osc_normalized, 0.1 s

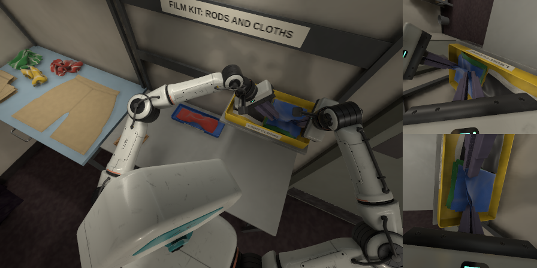R 590 -256 377, 49 7 -87, 87 -1 49, 3. L 568 -147 392, 26 -66 -70, -28 64 -71, 11. Base. Camera 79 -79 973, 44 22 -87, 44 -90 -1

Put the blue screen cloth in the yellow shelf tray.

[-0.003, -0.002, -0.010, -0.005, 0.004, -0.001, 1.00, -0.004, -0.001, -0.008, 0.007, -0.005, -0.004, 0.91, 0.000, 0.000, 0.000]
